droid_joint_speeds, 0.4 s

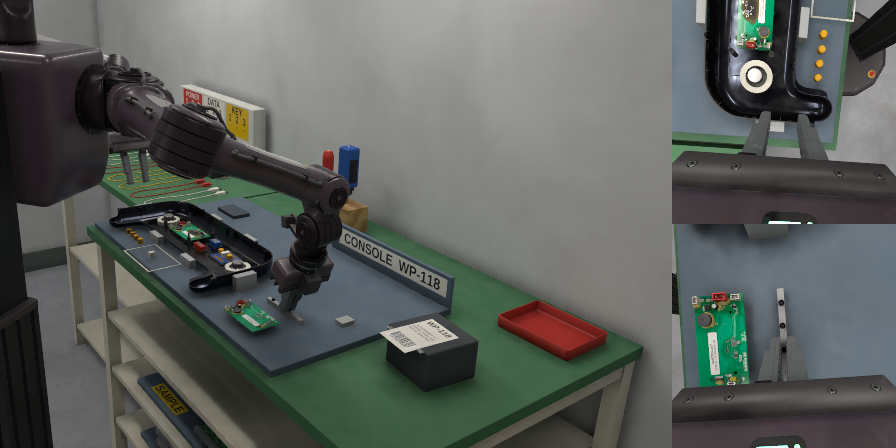R joints 88 138 -113 110 -64 19 6, 144 -498 42, 25 35 -90, 81 -59 0, 6. L joints 106 22 -119 82 -59 35 29, 508 53 130, -20 -28 -94, -81 59 0, 30. Torso joints 772. Base. Camera -1026 -919 664, 90 26 -34, 29 -96 4

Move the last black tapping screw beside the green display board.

[0.00, 0.01, 0.00, 0.01, 0.00, 0.00, 0.00, 0.81, 0.00, 0.00, 0.00, 0.00, 0.00, 0.00, 0.00, 0.72, 0.000, 0.000, 0.000, 0.000]
